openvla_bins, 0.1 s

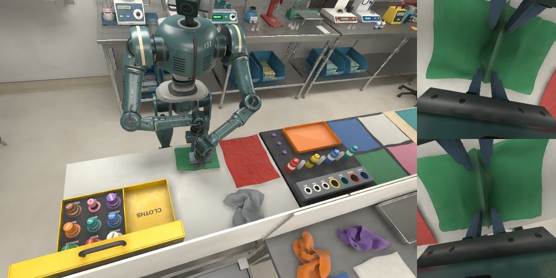R -69 56 1165, -9 73 68, -97 10 -24, 21. L -52 135 1105, -15 49 86, 97 -9 22, 20. Base. Camera 961, 13 -62 -77

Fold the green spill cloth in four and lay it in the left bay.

128 127 128 128 128 128 47 128 128 129 127 128 128 46 128 128 128
